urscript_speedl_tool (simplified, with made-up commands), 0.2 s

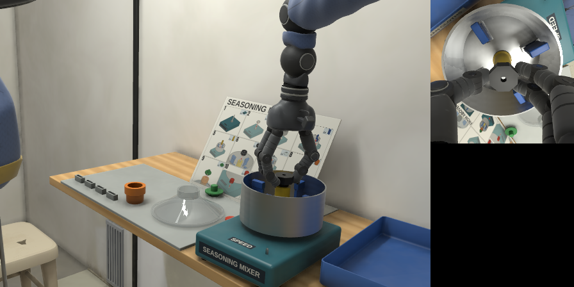R 176 336 1039, -2 100 1, -97 -2 -26, 34, tips 0 -28 176, 15 28 178, -15 27 178. Base. Camera 523, 1 25 97, 100 -5 0

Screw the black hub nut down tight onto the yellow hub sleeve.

speedl(in_tool([0.003, -0.001, 0.001, 0.03, -0.04, 1.77]), a=5)
rq_move(223)
set_thumb([0.000, 0.000, 0.000])
set_index([0.000, 0.000, 0.000])
set_middle([0.000, 0.000, 0.000])
set_base([0.000, 0.000, 0.00])
